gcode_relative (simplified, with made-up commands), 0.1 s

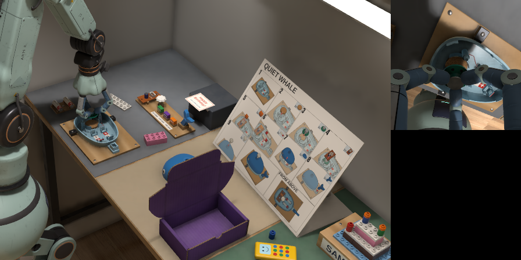R 264 115 58, 0 0 -100, 0 -100 0, 17, tips 0 -18 132, 15 8 132, -13 7 132. Base. Camera -413 -1255 1204, 49 62 -62, 81 -58 6

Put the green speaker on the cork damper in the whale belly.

G91 G1 X-0.9 Y-1.2 Z-5.5 A0.0 B0.0 C0.0 S2.0
